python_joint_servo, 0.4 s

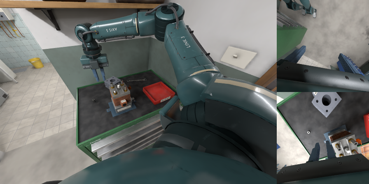R joints 121 36 -121 84 -64 81 70, 524 -219 186, 1 1 -100, -51 -86 -1, 22. L joints 1 116 14 106 119 -96 21, 351 416 274, 0 0 -100, 0 100 0, 110. Torso joints 487. Base. Head -46 42. Camera 88 -60 462, 52 -53 -67, -72 -70 0
right.servo_j([2.107, 0.624, -2.109, 1.463, -1.120, 1.422, 1.230])
right.gripper.move(0.022)
left.servo_j([0.016, 2.024, 0.245, 1.857, 2.081, -1.671, 0.365])
left.gripper.move(0.110)
torso.move(0.487)
base.move(0.000, 0.000, 0.000)
head.move(-0.800, 0.730)

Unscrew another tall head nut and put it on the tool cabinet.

right.servo_j([2.234, 0.752, -2.175, 1.601, -1.104, 1.450, 1.939])
left.servo_j([0.018, 2.024, 0.245, 1.859, 2.081, -1.671, 0.367])
head.move(-0.798, 0.730)
